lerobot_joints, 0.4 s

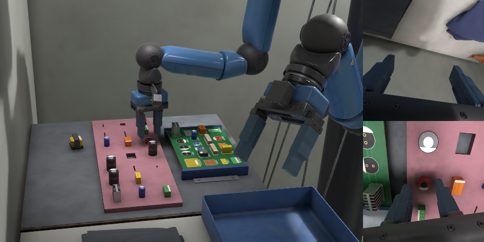R joints 11 0 103 0 -103 86, 428 -280 48, 0 0 -100, 99 -12 0, 40. L joints 17 20 118 0 -94 -17, 607 379 315, 65 20 -73, -7 98 20, 94. Torso joints 735. Base. Camera 1130 908 700, -52 -75 -41, -83 55 3
{"right_j1.pos": 10.6, "right_j2.pos": -0.2, "right_j3.pos": 103.2, "right_j4.pos": 0.1, "right_j5.pos": -102.9, "right_j6.pos": 86.1, "right_grip.pos": 42, "left_j1.pos": 17.3, "left_j2.pos": 19.7, "left_j3.pos": 117.6, "left_j4.pos": 0.2, "left_j5.pos": -94.4, "left_j6.pos": -17.4, "left_grip.pos": 100, "t1.pos": 735.3, "forward.pos": 0.0, "left.pos": 0.0, "turn_left.pos": 0.0}

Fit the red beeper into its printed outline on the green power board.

{"right_j1.pos": 10.6, "right_j2.pos": -0.4, "right_j3.pos": 100.7, "right_j4.pos": 0.1, "right_j5.pos": -100.3, "right_j6.pos": 89.0, "right_grip.pos": 42, "left_j1.pos": 17.3, "left_j2.pos": 19.7, "left_j3.pos": 117.6, "left_j4.pos": 0.2, "left_j5.pos": -94.4, "left_j6.pos": -17.4, "left_grip.pos": 100, "t1.pos": 735.3, "forward.pos": 0.1, "left.pos": 0.0, "turn_left.pos": 0.0}
